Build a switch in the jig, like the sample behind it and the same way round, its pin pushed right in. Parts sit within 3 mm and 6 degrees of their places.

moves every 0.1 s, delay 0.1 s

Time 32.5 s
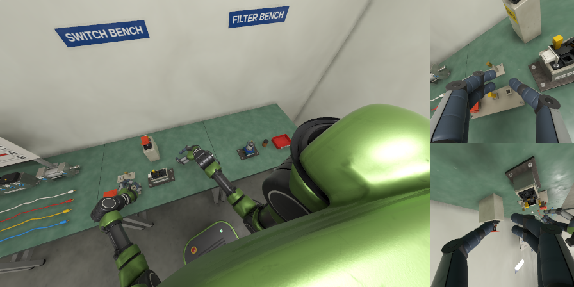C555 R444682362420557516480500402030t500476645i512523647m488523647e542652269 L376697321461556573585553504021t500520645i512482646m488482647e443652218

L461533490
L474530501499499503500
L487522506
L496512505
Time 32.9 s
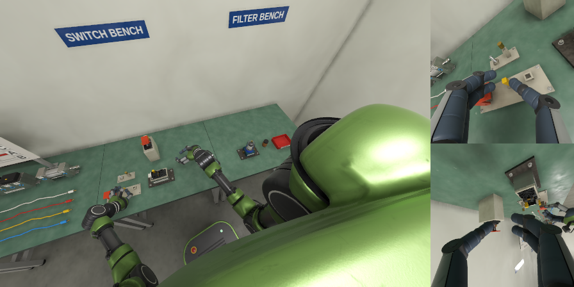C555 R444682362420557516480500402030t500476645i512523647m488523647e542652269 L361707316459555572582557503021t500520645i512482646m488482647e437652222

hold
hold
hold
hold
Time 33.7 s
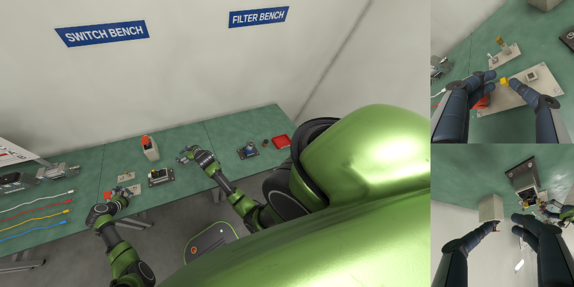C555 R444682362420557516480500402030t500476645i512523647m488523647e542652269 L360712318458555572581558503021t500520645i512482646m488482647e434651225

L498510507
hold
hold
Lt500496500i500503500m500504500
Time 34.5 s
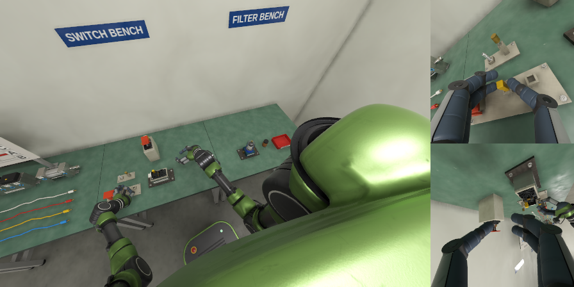C555 R444682361420557516480500402030t500476645i512523647m488523647e542652269 L359716321457555572581558503014t500516645i512485646m488486647e431651227

Lt500496500i500504500m500505500
Lt500496500i500504500m500502500
Lt500501500i500504500m500500499
Li500504500m500500499
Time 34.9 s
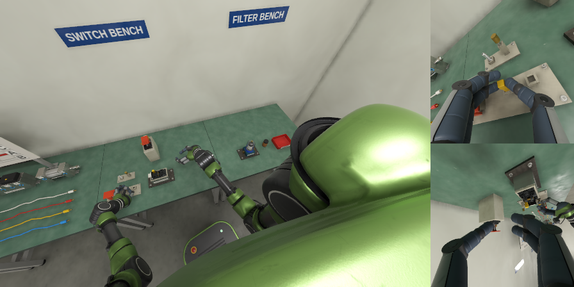C555 R444682361420557516480500402030t500476645i512523647m488523647e542652269 L359716321457555572581558503007t500513646i512489646m488488647e431651227

Li500504500
Lt500499500i500502500
Lt500496499i500501499m500503499
Lt500492497i500503498m500506498
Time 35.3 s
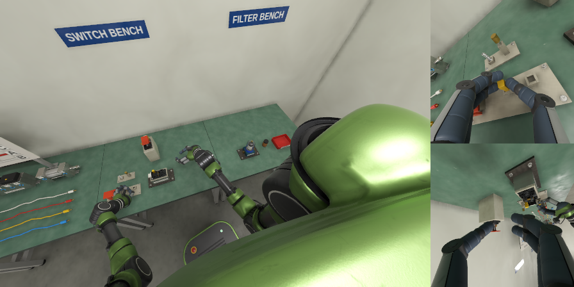C555 R444682361420557516480500402030t500476645i512523647m488523647e542652269 L359716321457555572581558503006t500514646i512493646m488488647e431651227

Lt500491496i500504497m500507497
Lt500493497i500503498m500508497
Li500503499m500509497
Li500502500
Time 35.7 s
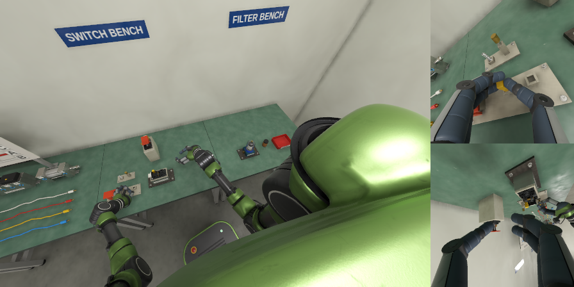C555 R444682361420557516480500402030t500476645i512523647m488523647e542652269 L359716321457555572581558503001t500511644i512496644m488488647e431651227

hold
Li500501500
hold
hold
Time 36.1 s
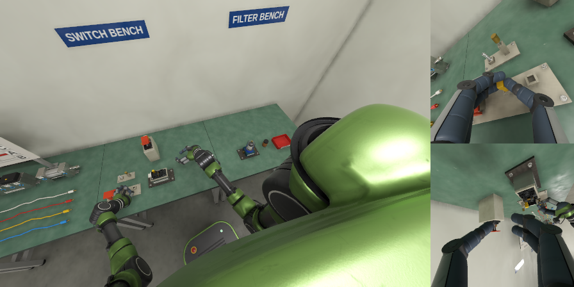C555 R444682361420557516480500402030t500476645i512523647m488523647e542652269 L359716321457555572581558503001t500511644i512496645m488488647e431651227

L501492500
L502484500
L508471502499500500500
L516462506497500501500
L530457511495500502500
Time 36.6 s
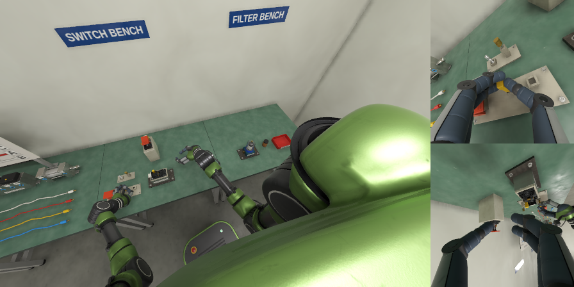C555 R445682361420557516480500402030t500476645i512523647m488523647e542652269 L359712321457556571581558503001t500511644i512496645m488488647e433651226

L543458516492500502500
L553462520491500503500
L558468522490499503500
L560473522490499503500
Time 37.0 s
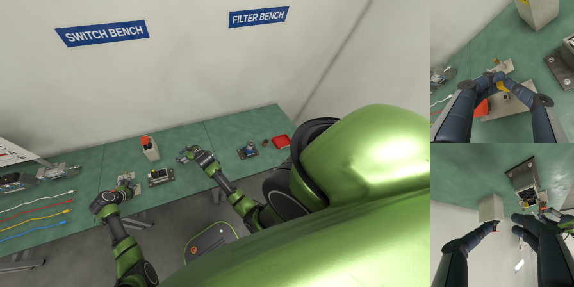C555 R444682361420557516480500402030t500476645i512523647m488523647e542652269 L371699326456560567580560498001t500511644i512496645m488488647e438652224

L561478523490499503500
L562484523490500502500
L561492523491500502500
L552505519493500502500
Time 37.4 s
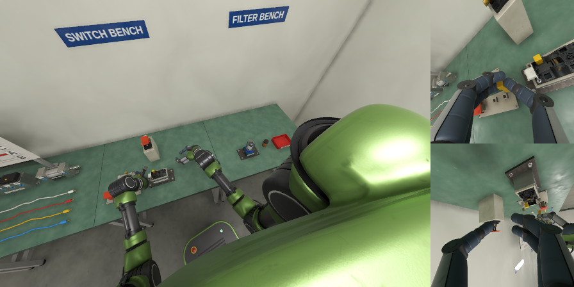C555 R444682361420557516480500402030t500476645i512523647m488523647e542652269 L391691334453566559578562492001t500511644i512496645m488488647e440652225

L540518514495500501500
L523522507497500501500
L511519503t500495499i500502499m500510496
L503511500
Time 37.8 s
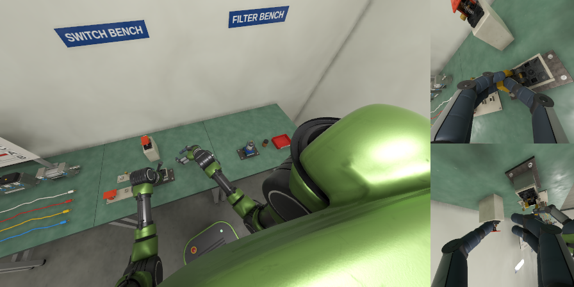C555 R444682361420557516480500402030t500476645i512523647m488523647e542652269 L406695340452569553577563488001t500511644i512496645m488488647e441651228

hold
hold
L500500499
hold
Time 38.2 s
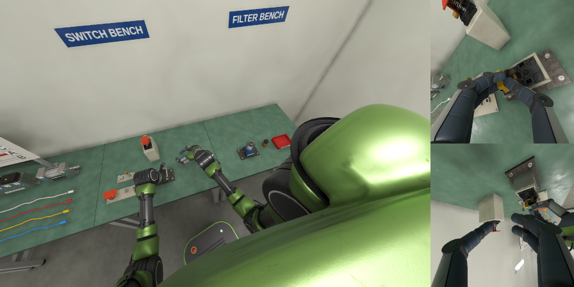C555 R444682361420557516480500402030t500476645i512523647m488523647e542652269 L407698340451569553576563487001t500511645i512497644m488489647e442651229

hold
L500500499500499497500
L499500499500499493500
L498501500499498491500
L498502501499498491500
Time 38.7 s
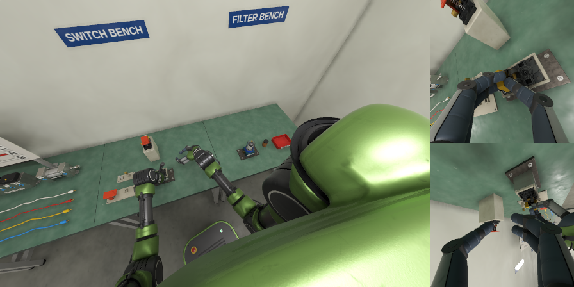C555 R444682361420557516480500402030t500476645i512523647m488523647e542652269 L406698340453571553578561488001t500511645i512497644m488489647e441651229

L499502501500499493500
L500502500502499495500
L500502498506500496500
L499502496509500495500
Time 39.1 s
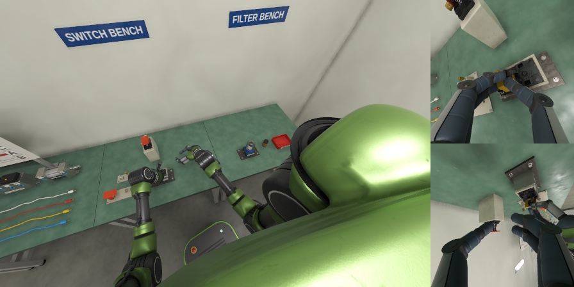C555 R444682361420557516480500402030t500476645i512523647m488523647e542652269 L406699340459575552584554489001t500511645i512497644m488489647e440651231

L498503494512500494500
L497504493514500492500
L497505492514500492500
L497504492514500493500
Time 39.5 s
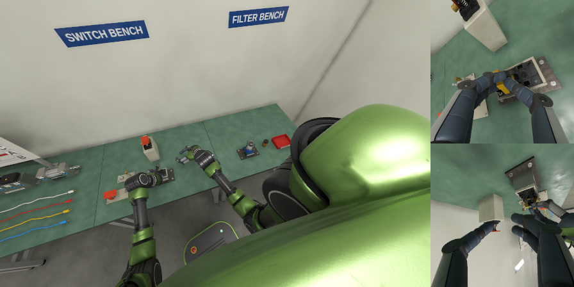C555 R444682361420557516480500402030t500476645i512523647m488523647e542652269 L406699340464570561587549495001t500511645i512497644m488489647e441652226

L498504493512499495500
L498505494508499496500
L501499500499500500500
Lt500495498i500501500m500511496
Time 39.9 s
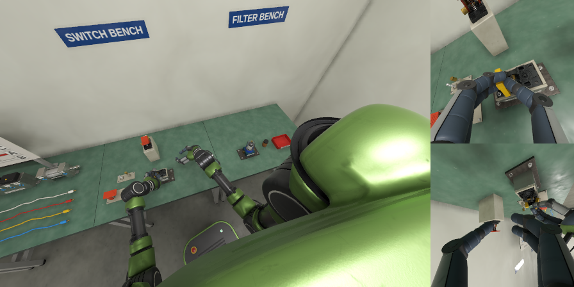C555 R444682362420557516480500402030t500476645i512523647m488523647e542652269 L405700338468563570590543503000t500510645i512497644m488489647e443652220

hold
L500500500
hold
hold
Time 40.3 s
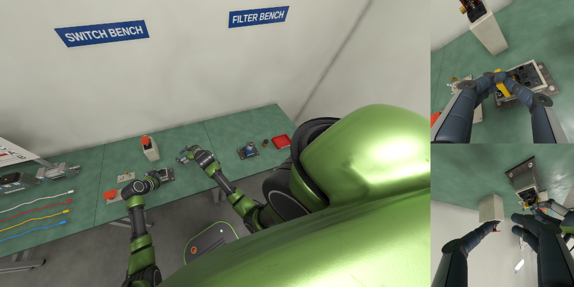C555 R444682362420557516480500402030t500476645i512523647m488523647e542652269 L405700339467565568590544501000t500511645i512498644m488489647e442652221

L501497499500500501500t500496498i500499500m500510496
L501494500500501503500
L501493502500502507500
L502494504499503511500i500499501
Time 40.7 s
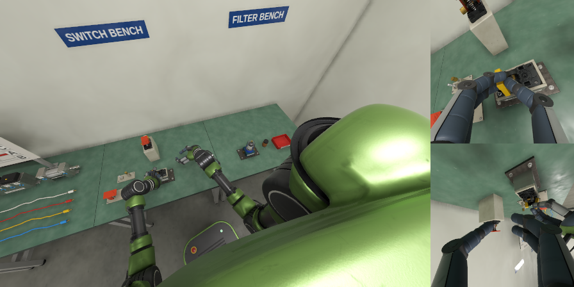C555 R444682362420557516480500402030t500476645i512523647m488523647e542652269 L405699339467565568589545501001t500511645i512498644m488489647e442652221

L502496504499503512500
L502497504499502511500
L501498502500501507500
Lt500494498i500501500
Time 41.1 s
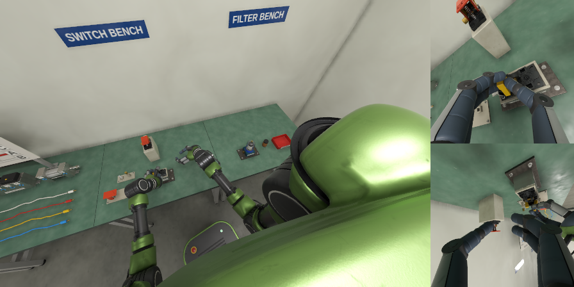C555 R444682361420557516480500402030t500476645i512523647m488523647e542652269 L405698340461562569583555497001t500511645i512497645m488489646e443652221

hold
L501499499m500510496
hold
hold
L500500498501500500500
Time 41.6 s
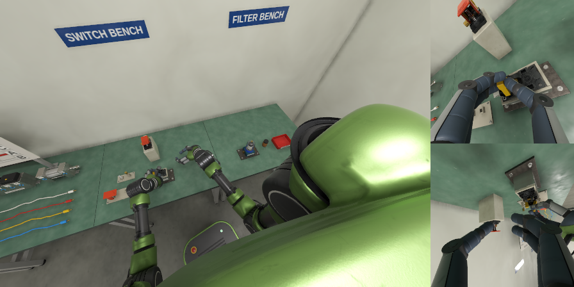C555 R444682361420557516480500402030t500476645i512523647m488523647e542652269 L406697340460560569581558497001t500511645i512497645m488489646e443652221

L500502497503501501500
L501504496504501501500
L501505496506502501500
L502504497505502501500
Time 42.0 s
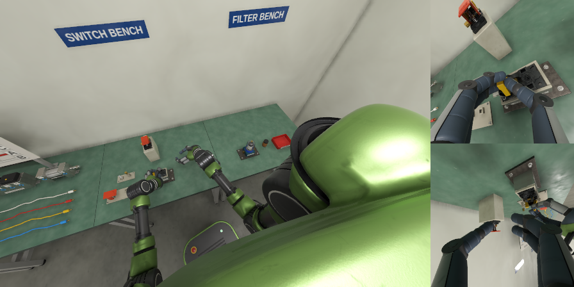C555 R444682361420557516480500402030t500476645i512523647m488523647e542652269 L406698340460558571581559498001t500511645i512498645m488489646e443652220

L502504499
L502502500504501500500
L501502500505500498500
L500502497508500496500
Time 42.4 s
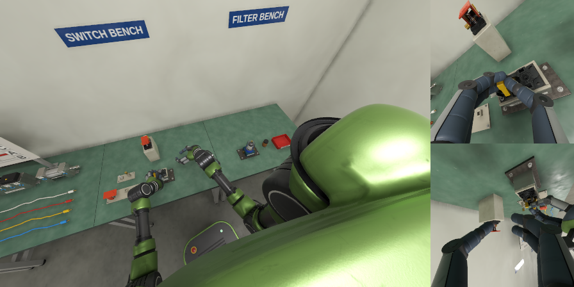C555 R444682362420557516480500402030t500476645i512523647m488523647e542652269 L406699340461554574581559500001t500511645i512498645m488489646e444652218

L499503495510500494500
L498503494512500493500
L498504493513500493500
L500499500499500501500
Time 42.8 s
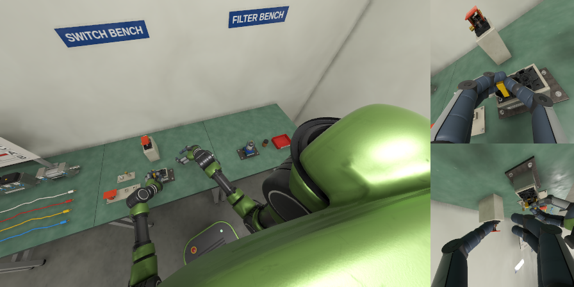C555 R444682362420557516480500402030t500476645i512523647m488523647e542652269 L406700339464547580584553506001t500511645i512497645m488489647e445652215

hold
hold
L501499500
hold
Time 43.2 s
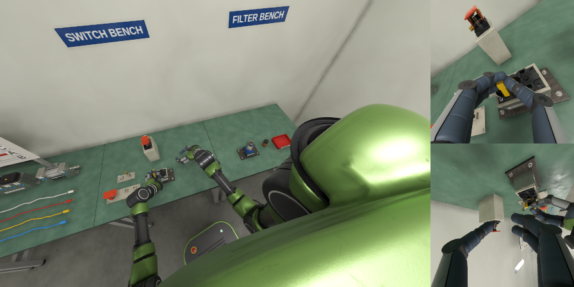C555 R444682362420557516480500402030t500476645i512523647m488523647e542652269 L406700339463549579583555505001t500511645i512497645m488489647e445652215

hold
L501497499499500501500
L501496500497500501500
L501496501493500503500
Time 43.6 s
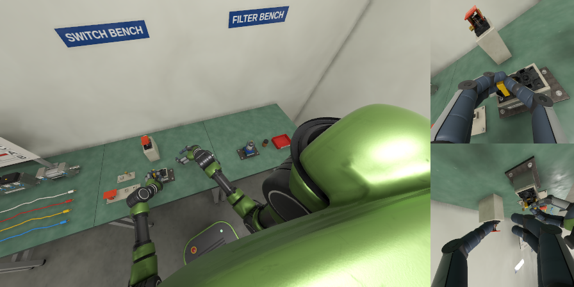C555 R444682362420557516480500402030t500476645i512523647m488523647e542652269 L406699339463549579583556504001t500511645i512497645m488489647e445652215

L501497501489501505500
L501498501486501507500
L500498500486501507500
L500497500488500506500
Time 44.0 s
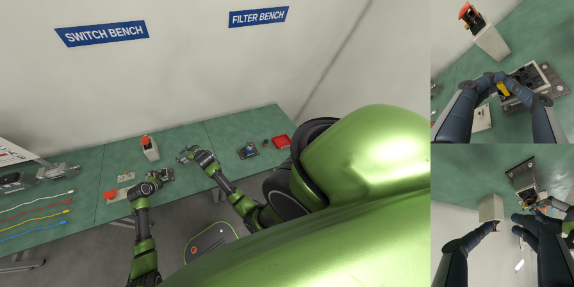C555 R444682362420557516480500402030t500476645i512523647m488523647e542652269 L406699339461556573580560496001t500511645i512497645m488489647e444652218

L500498499491500505500
L500498499
hold
hold
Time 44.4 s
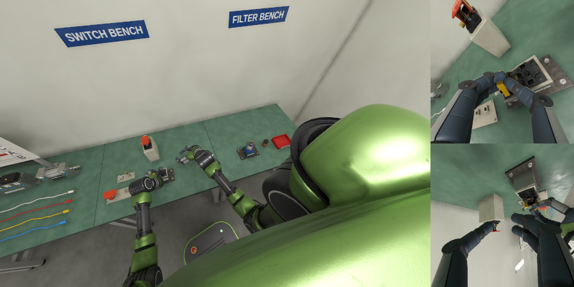C555 R444682361420557516480500402030t500476645i512523647m488523647e542652269 L406698339458561567576564490001t500511645i512497645m488489647e443652222

hold
L500499499502500499500
L500499499505500497500
L500500499508500495500
L500500498510500493500
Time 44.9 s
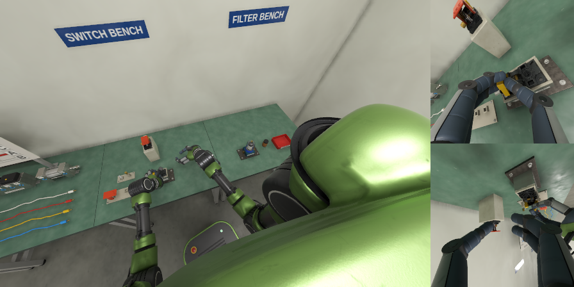C555 R444682361420557516480500402030t500476645i512523647m488523647e542652269 L406698339459560568578563492001t500511645i512497645m488489647e443652221

L500501499509500494500
L500503499507500496500
L501504500
L501503501
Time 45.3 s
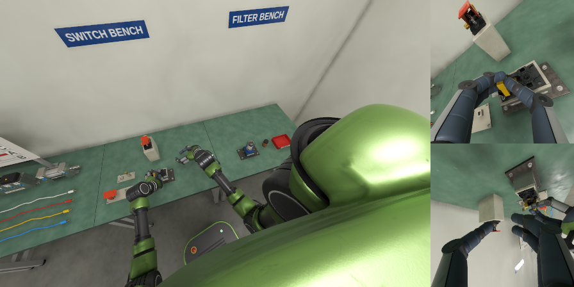C555 R444682362420557516480500402030t500476645i512523647m488523647e542652269 L406699340462556574581558498001t500511645i512497645m488489647e444652219

L501502501502500499500
L501502500504500498500
L500502497507500496500
L499502495510500495500
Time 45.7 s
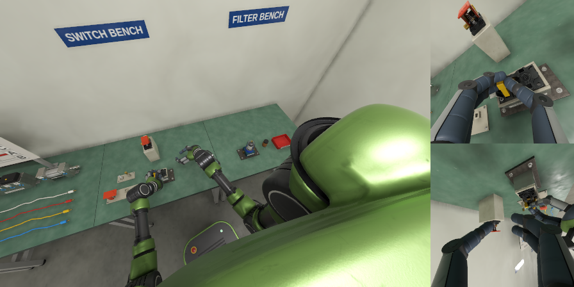C555 R444682361420557516480500402030t500476645i512523647m488523647e542652269 L406700340463554576582557499001t500511645i512497645m488489647e444652218

L498502494512500494500
L498503493514500493500
L498503494514500493500
L498503495513499493500
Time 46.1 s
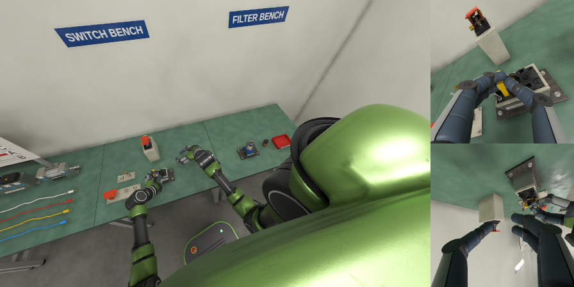C555 R444682362420557516480500402030t500476645i512523647m488523647e542652269 L405701339467546583586550507001t500511645i512497645m488489647e445652215

L498503495510499495500
L498504496507499497500i500501499m500511495
L499503497504500498500
L500499499500500500500
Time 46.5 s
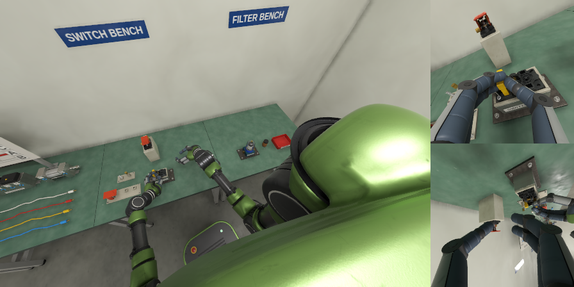C555 R444682362420557516480500402030t500476645i512523647m488523647e542652269 L404701338468537587588545513001t500511645i512498645m488489646e446652213

L501499500
hold
hold
hold
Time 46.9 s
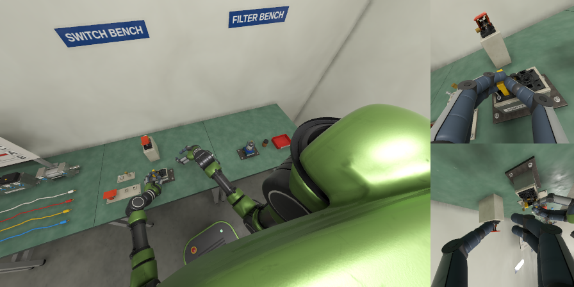C555 R444682362420557516480500402030t500476645i512523647m488523647e542652269 L405701338468538587588545513001t500511645i512498644m488489646e446652213

hold
L501500499t500495498m500510496
Lt500498499m500504498
Lt500501500i500499500m500499500
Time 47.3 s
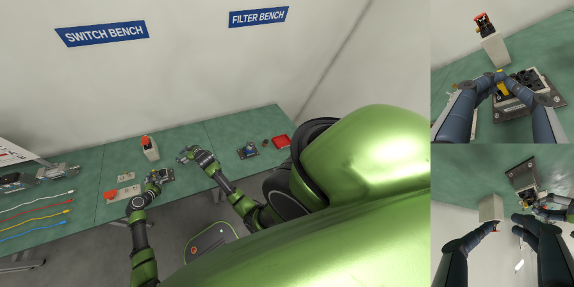C555 R444682362420557516480500402030t500476645i512523647m488523647e542652269 L405701338468538587588545513001t500511645i512498644m488489646e446652213

Lt500502500i500498500m500498500
Lt500503500i500496500m500497500
L500500500t500503500i500496500m500497500
hold
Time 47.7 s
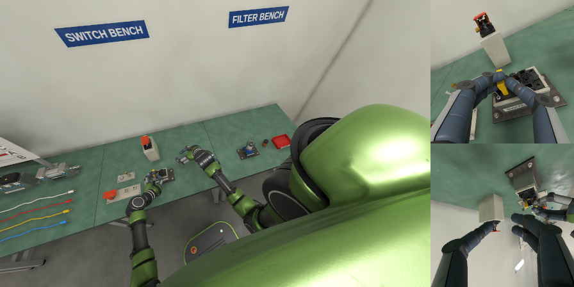C555 R444682362420557516480500402030t500476645i512523647m488523647e542652269 L405701338468538587588545513006t500514645i512495644m488487646e446652213

Li500493501m500499500
hold
L501495497t500504500i500491502m500498500
L501486494499500500500t500505500
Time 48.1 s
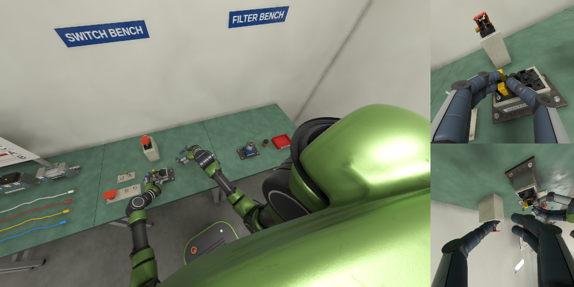C555 R444682362420557516480500402030t500476645i512523647m488523647e542652269 L405701338468538587588545513011t500515645i512489645m488485646e446652213

L493478491499501500500t500503500i500495501
L479473488498501500500
L461478488496502500500m500499500
L446486489494503501500
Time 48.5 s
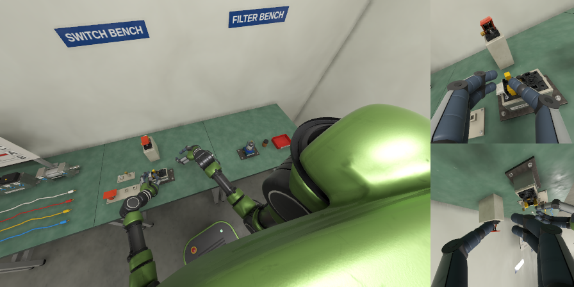C555 R444682362420557516480500402030t500476645i512523647m488523647e542652269 L401695335469540586589545511019t500519645i512483646m488483646e447652211

L436496493493503501500
L433504495493504501500
L433509497492504501500
L433512498491504501500
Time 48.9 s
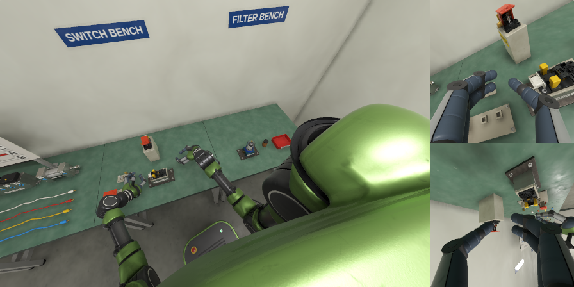C555 R444682362420557516480500402030t500476645i512523647m488523647e542652269 L380694332473546585589546504019t500519645i512483646m488483646e441652220

L434515500491503501500
L436518502492503501500
L441523506493503501500
L448527510494503501500
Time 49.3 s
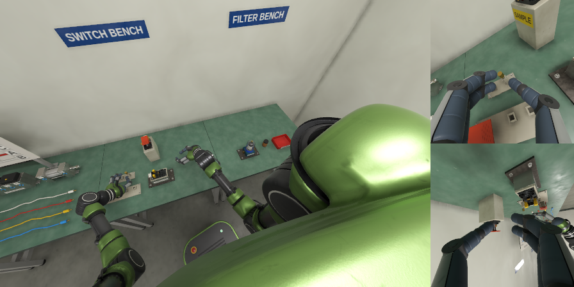C555 R444682361420557516480500402030t500476645i512523647m488523647e542652269 L358700333476553581588547496019t500519645i512483646m488482646e425649233

L461528513495502501500
L475525513
L489518510
L497509506
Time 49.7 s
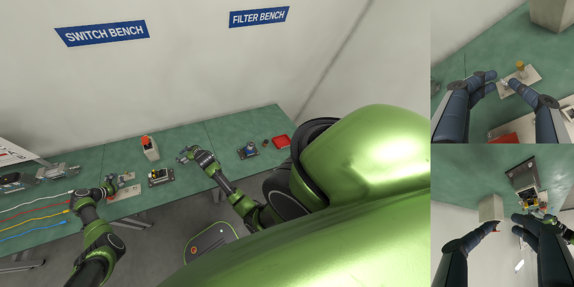C555 R445682361420557516480500402030t500476645i512523647m488523647e543652269 L346709337477557579588547491019t500519645i512483646m488482646e409640243

L501503502
hold
hold
hold
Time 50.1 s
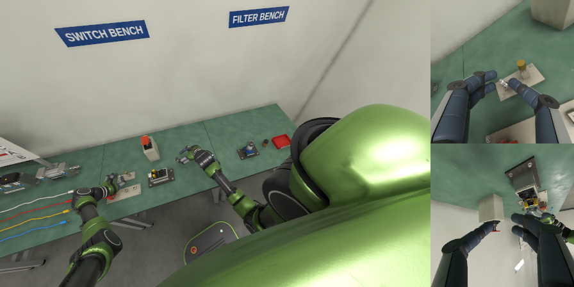C555 R445682361420557516480500402030t500476645i512523647m488523647e543652269 L345711338477557579588547491019t500519645i512483646m488482646e406638246

L499505504
L498510508
L497515511
L498515510
L499510506
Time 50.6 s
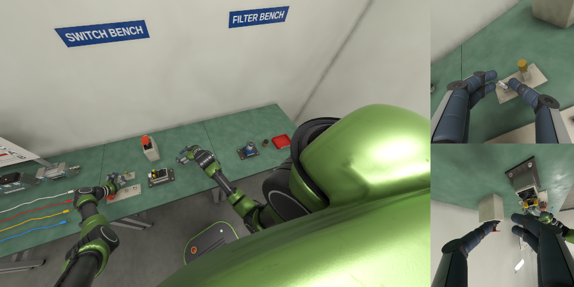C555 R445682361420557516480500402030t500476645i512523647m488523647e543652269 L344714340477557579588547491019t500519645i512483646m488482646e402635249

hold
L501500500
Lt500496500i500503500m500504500
Li500504500m500505500
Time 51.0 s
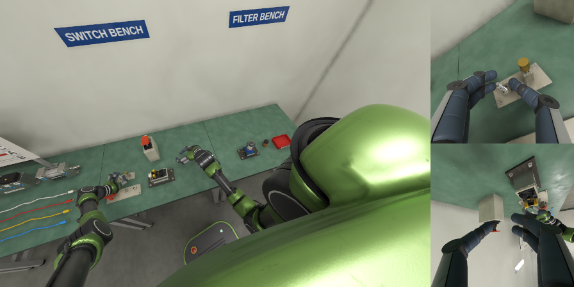C555 R445682361420557516480500402030t500476645i512523647m488523647e543652269 L344717342477557579588547491019t500519645i512483646m488482646e399631253

Lt500496500i500504500
Lt500496500i500504500m500505500
Lt500496500i500504500m500505500
Lt500496500i500504500m500505500
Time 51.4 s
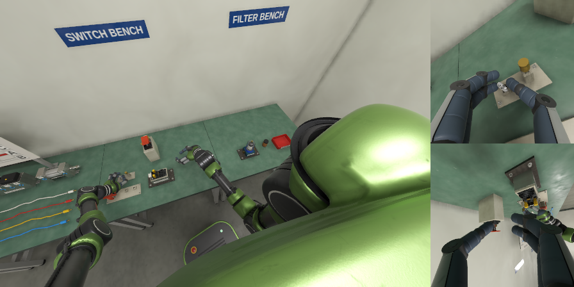C555 R445682361420557516480500402030t500476645i512523647m488523647e543652269 L344717342477557579588547491010t500514645i512487646m488487647e398631253

Lt500495500i500504500m500505500
Lt500500501i500504500m500501500
Lt500501500i500505500
Lt500498499i500499500m500502499
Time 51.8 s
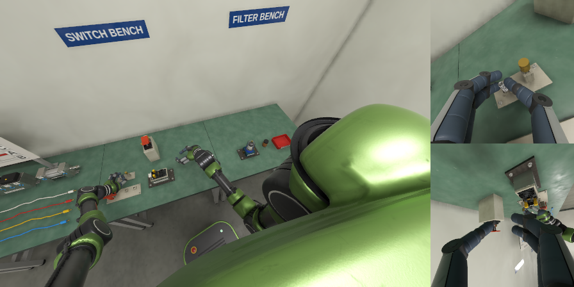C555 R445682361420557516480500402030t500476645i512523647m488523647e543652269 L344717342477557579588547491003t500511646i512492646m488490647e398631253

Lt500494498i500501499m500505498
Lt500493497i500501498m500506498
Lt500494498i500502499
hold
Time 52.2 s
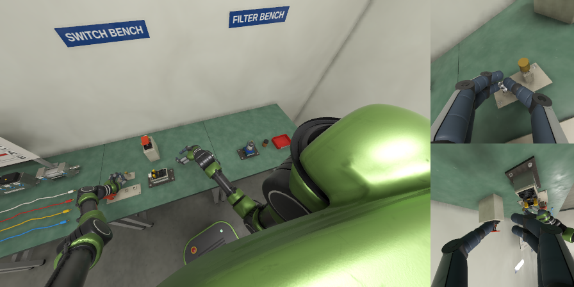C555 R445682361420557516480500402030t500476645i512523647m488523647e543652269 L344717342477557579588547491001t500510645i512493646m488490647e399631253

Lt500496499
Lt500497499m500507497
hold
hold
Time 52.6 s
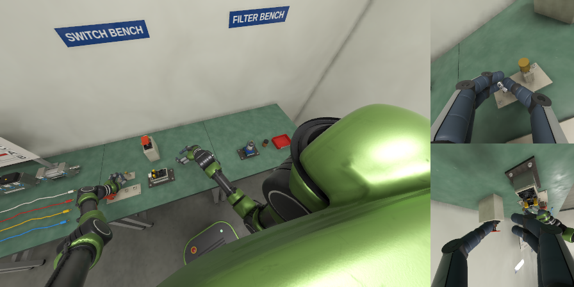C555 R445682361420557516480500402030t500476645i512523647m488523647e543652269 L344717342477557579588547491000t500509645i512495645m488490647e399631253

hold
hold
L502498499
hold
hold
